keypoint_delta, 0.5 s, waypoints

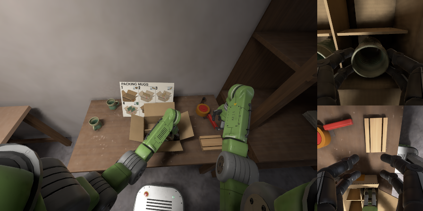R 353 636 361, 1 100 0, 6 0 -100, 39, tips 18 -28 147, 18 28 146, -18 28 146, -18 -28 146. L 72 803 355, 0 100 0, 100 0 0, 59, tips 19 38 146, 18 -37 146, -18 -37 146, -18 38 146. Base. Head 5 52. Camera 895, 0 79 61, 100 0 0

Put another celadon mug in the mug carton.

R500500500499500504500500495t500500500i500500500m500500500r500500500 L500500500504500499495500499t500501500i500497500m500499500r500501500 B500500500 E500500
